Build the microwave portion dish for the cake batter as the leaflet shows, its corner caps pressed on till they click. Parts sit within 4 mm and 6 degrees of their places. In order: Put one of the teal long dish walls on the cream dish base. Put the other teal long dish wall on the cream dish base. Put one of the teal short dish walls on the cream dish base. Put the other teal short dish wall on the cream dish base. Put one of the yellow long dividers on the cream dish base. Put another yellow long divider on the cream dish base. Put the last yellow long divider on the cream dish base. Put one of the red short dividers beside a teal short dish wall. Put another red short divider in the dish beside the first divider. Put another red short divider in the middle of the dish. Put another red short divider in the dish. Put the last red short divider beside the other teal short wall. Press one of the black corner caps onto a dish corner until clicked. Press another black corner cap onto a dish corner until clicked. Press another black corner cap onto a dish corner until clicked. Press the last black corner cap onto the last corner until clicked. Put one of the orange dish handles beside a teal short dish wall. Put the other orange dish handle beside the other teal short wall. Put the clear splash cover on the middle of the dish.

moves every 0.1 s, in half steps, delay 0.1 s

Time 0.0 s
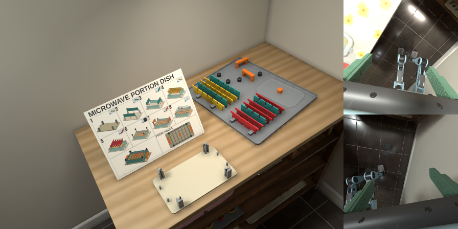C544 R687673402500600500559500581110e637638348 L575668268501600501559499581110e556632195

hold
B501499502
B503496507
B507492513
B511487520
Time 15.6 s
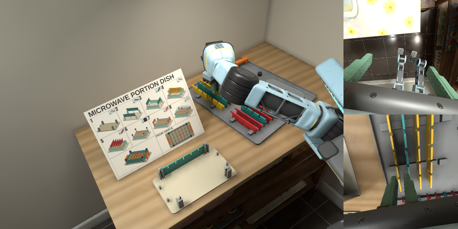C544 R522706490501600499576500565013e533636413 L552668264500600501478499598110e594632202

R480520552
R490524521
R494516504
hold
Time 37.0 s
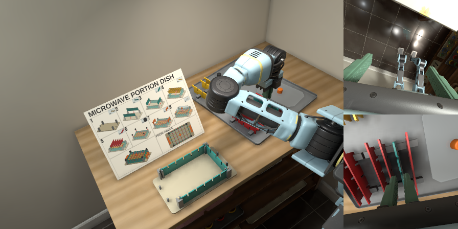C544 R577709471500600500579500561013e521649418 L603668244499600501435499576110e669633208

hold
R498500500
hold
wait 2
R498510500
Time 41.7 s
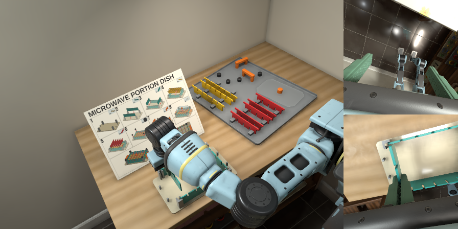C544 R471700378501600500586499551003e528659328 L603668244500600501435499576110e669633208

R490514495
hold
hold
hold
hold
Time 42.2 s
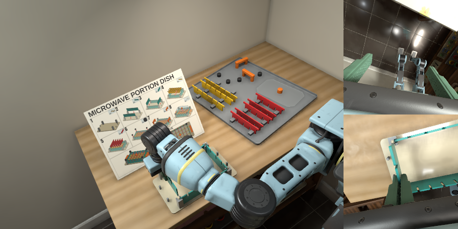C544 R469703376501600500586499550003e527660328 L603668244500600501435499576110e669633208

R500502500
R500504500498500502500
R500510500
R500516500500500500500
R500520500
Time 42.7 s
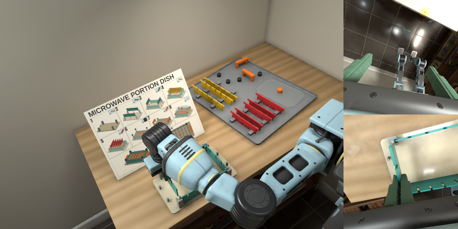C544 R469704376500600500586500550003e527661328 L603668244500600501435499576110e669633208

R500520500
R500526500
R500530500
R500532500
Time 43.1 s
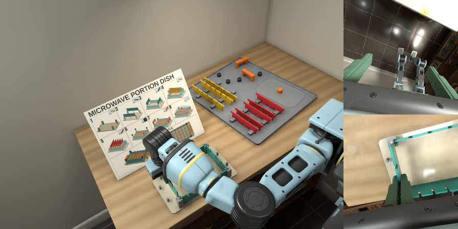C544 R469710376500600500586500550003e527665328 L603668244500600501435499576110e669633208

R500532500
R500532500
R500528500
R500520500
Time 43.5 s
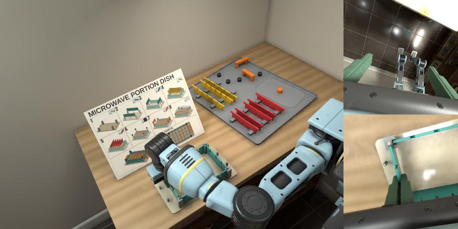C544 R469716376500600500586500550003e527668327 L603668244500600501435499576110e669633208

R500512500
hold
hold
R500500500500500500510
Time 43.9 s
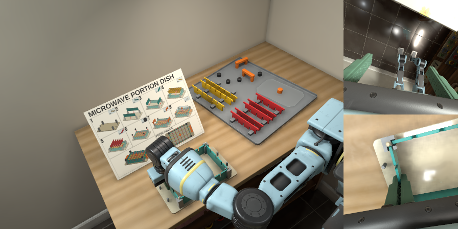C544 R469719376500600500586500550003e528670327 L603668244500600501435499576110e669633208

hold
hold
hold
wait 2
R500486500
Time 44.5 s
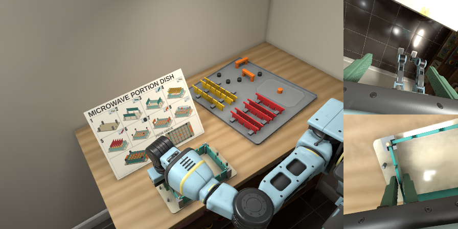C544 R469719376500600500586500550013e528670327 L603668244500600501435499576110e669633208

R500468502e500476500
R507444513e496464504
R520432528e495462508
R543450561e493470513
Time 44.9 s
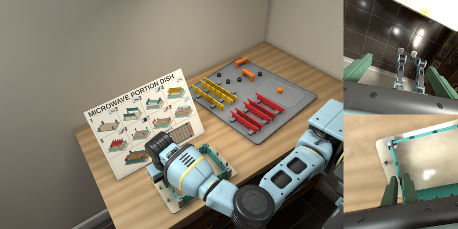C544 R469712377500600500586500550013e527665328 L603668244500600501435499576110e669633208

R564480591500498500500
R573498608
R575502608500496498500
R575500608e468490551
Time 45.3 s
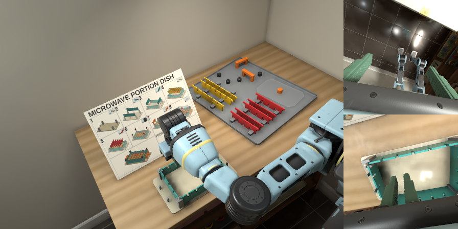C544 R482705395500600500586500551013e524661332 L603668244500600501435499576110e669633208

R575500608502496500500e467488559
R575500608502496500500e467486565
R577500610500496500500e465488581
R575502610500496498500e465486589
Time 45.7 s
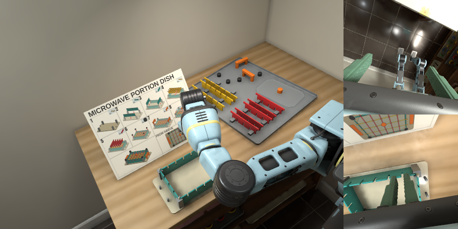C544 R498705418500600500584500554013e517659344 L603668244499600501435499576110e669633208

R575502608502496498500e472488595
R575500606502496500500
R573500610502496500500
R570502613
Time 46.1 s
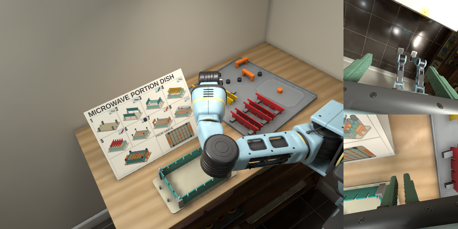C544 R515705442500600500583500556013e511656365 L603668244499600501435499576110e669633208

R564500615500496498500
R550500618
R530500622502496500500
R488500617502496500500
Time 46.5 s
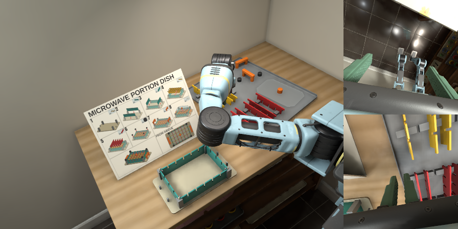C544 R528705467501600499581500559013e511655393 L603668244499600501435499576110e669633208

R449502607
R427508586502498500500
R425514566
R447520539
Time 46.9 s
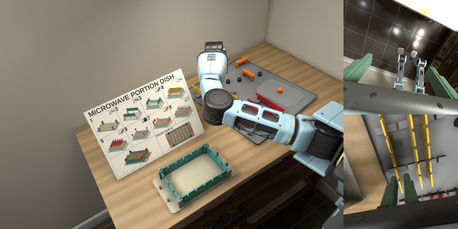C544 R521706490501600500580499561013e517657414 L603668244499600501435499576110e669633208

R473524516
R488516503
hold
hold
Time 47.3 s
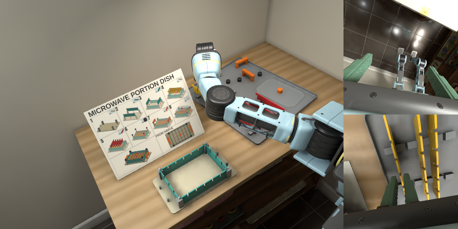C544 R514710496501600500579499561013e519659419 L603668244500600501435499576110e669633208

hold
R498512500500500502500
R498526498
R500536498e500498498
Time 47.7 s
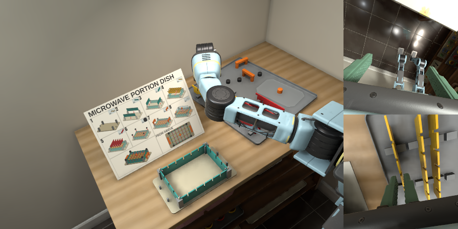C544 R514711496500600501580500561013e519659419 L603668244500600501435499576110e669633208

R500540498e498504500
R500534498e498510502
R500524502500500500500e500506502
R500514500e500504502
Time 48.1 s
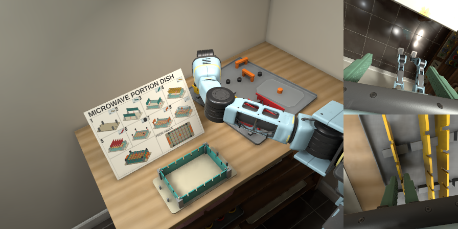C544 R514720495500600500580500561013e519661419 L603668244500600501435499576110e669633208

R500504500e500500500
Re500500502
hold
R500500500
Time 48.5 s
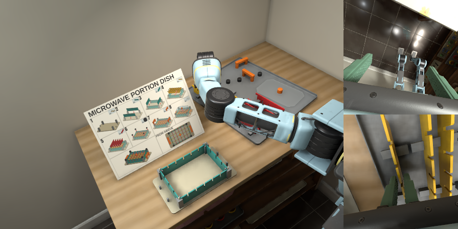C544 R514721495500600500580500561013e519661419 L603668244500600501435499576110e669632208

R500500500500500500487
hold
hold
hold
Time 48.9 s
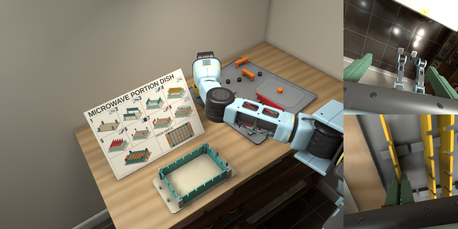C544 R514721495500600500580500561004e519661419 L603668244500600501435499576110e669632208

hold
hold
R500486500
R500468500
R500440498
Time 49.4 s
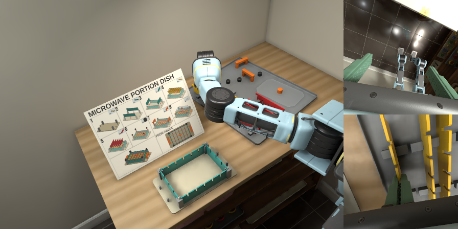C544 R514719495500600500580500561003e519661419 L603668244500600501435499576110e669632208

R507420489
R528426455500494500500e485470459
R552442421500486500500
R564464400500474500500
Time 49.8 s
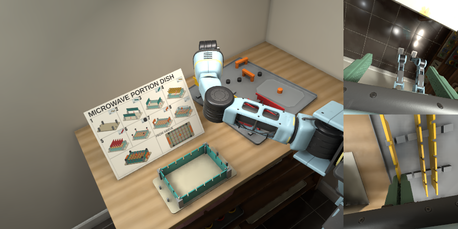C544 R518704489499600500577500563003e517656415 L603668244500600501435499576110e669633208

R569486394498464498500
R571498392498456498500
R571502390498452498500
R567502384500452498500e492486408
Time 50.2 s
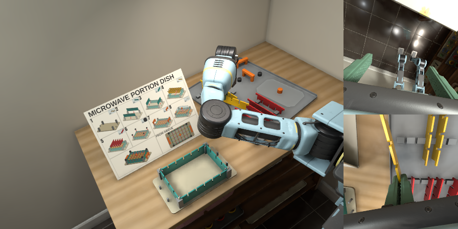C544 R532701467499600501557500582003e512653395 L603668244500600501435499576110e669633208

R554502381500454496500
R532500377498454496500
R508500375498452498500
R474502382500454498500
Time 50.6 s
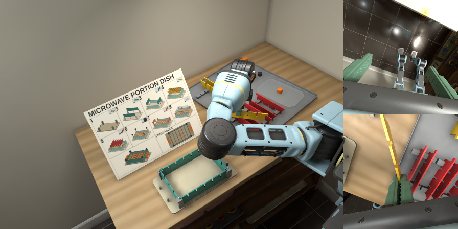C544 R542701441499600500526500597003e511651373 L603668244500600501435499576110e669633208

R442502388500452498500
R418500405498452498500
R401500418498452498500
R390500433500454500500
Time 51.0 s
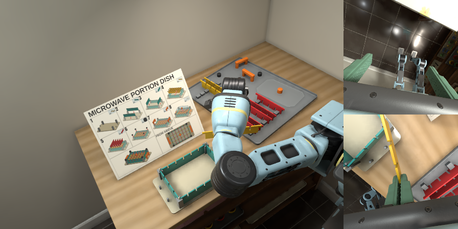C544 R528701418500600500490500600003e518653345 L603668244500600501435499576110e669633208

R385500439500454500500
R383500442500456500500
R385502441500462500500
R395504447498474502500
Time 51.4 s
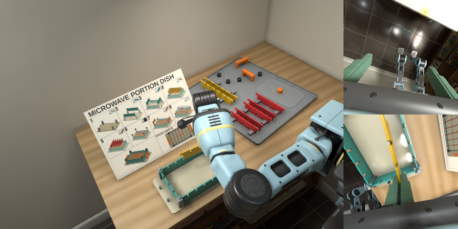C544 R504701405501600501458500591003e525656333 L603668244500600501435499576110e669633208

R410510455498484502500
R442518475
R471524490
R490516499
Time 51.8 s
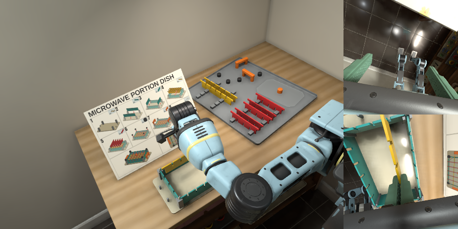C544 R488703397501600500449500586003e525658331 L603668244500600501435499576110e669633208

hold
R500500500
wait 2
R500502500
R500504498
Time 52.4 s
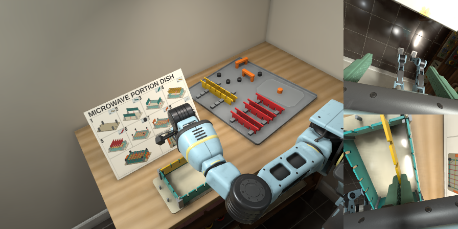C544 R487705397500600500449500586003e525659331 L603668244500600501435499576110e669633208

R500510498
R500516500
R500520500
R498520500
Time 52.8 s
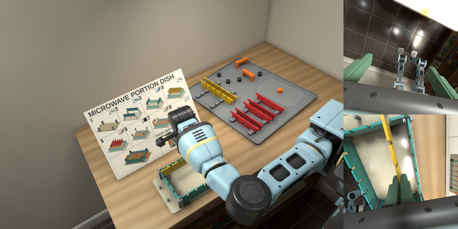C544 R487707397500600500449500586003e525660331 L603668244500600501435499576110e669633208

R498524500
R500530500
R500534500
R500534500e498510502
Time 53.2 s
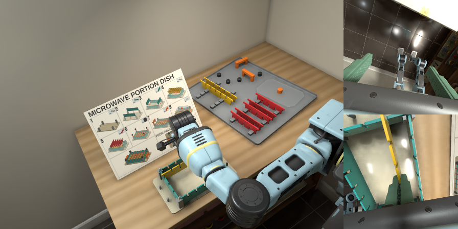C544 R487713397500600500450500586003e525664331 L603668244500600501435499576110e669633208

R500530500
R500526500
R500520500
R500512500
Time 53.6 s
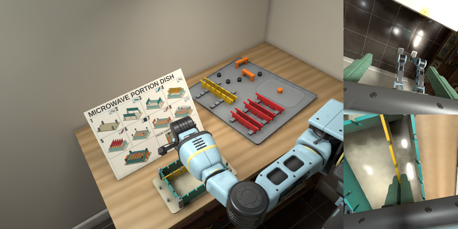C544 R487720397501600500450500586003e525667330 L603668244500600501435499576110e669633208

R500504500
hold
hold
R500500500
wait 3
R500500500500500500511
hold
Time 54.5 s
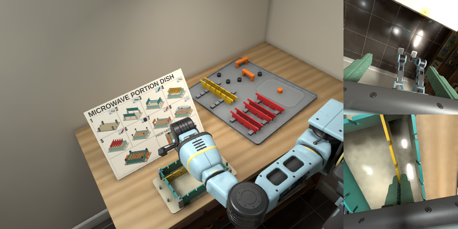C544 R487720397500600500450500586003e525667330 L603668244500600501435499576110e669633208

hold
hold
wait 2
R500486500
R502468502
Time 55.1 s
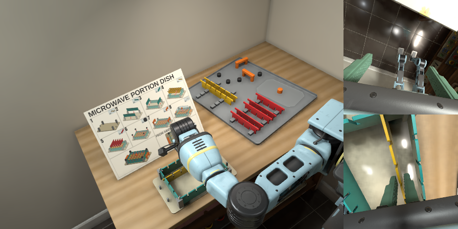C544 R487720397501600500450500586014e525667330 L603668244500600501435499576110e669633208

R505440508
R512426521500502500500
R531444560500510500500
R552476598500522498500
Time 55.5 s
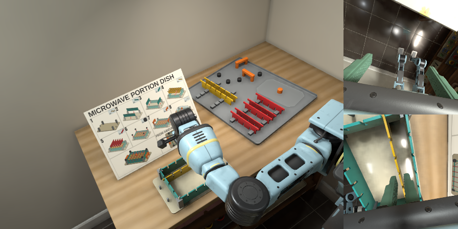C544 R488709399500600500450500587014e525661332 L603668244500600501435499576110e669633208

R560494617500538500500e458486576
R562500619500552500500e459486586
R564500619500558500500
R562500615500556500500
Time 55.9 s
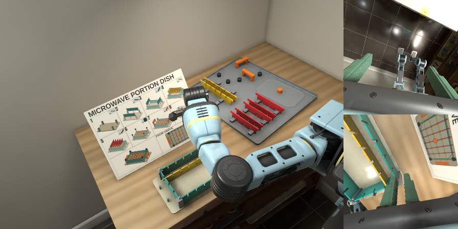C544 R500706422500600500475500597014e516658348 L603668244500600501435499576110e669633208

R560500619500558500500
R558502620502558500500
R558502620502558500500
R554500622502558500500
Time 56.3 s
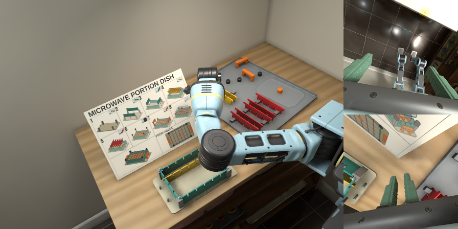C544 R513706448500600500518500598014e510657371 L603668244499600501435499576110e669633208

R546500623500556500500
R541502625500556500500
R527502630502556500500
R513502629502552500500
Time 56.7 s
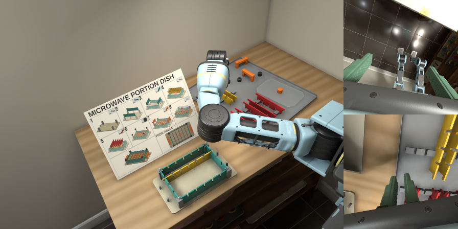C544 R524706475500600499558500582014e512658399 L603668244499600501435499576110e669633208

R500506616502536500500
R494512599502522500500
R493518563
R494524529
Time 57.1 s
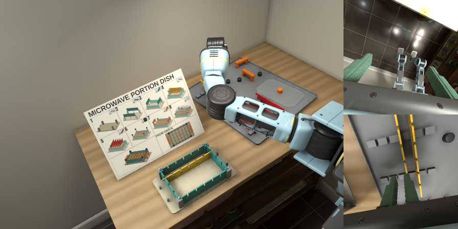C544 R525707500501600500579499561014e522661424 L603668244499600501435499576110e669633208

R493516507
hold
R498500500
hold
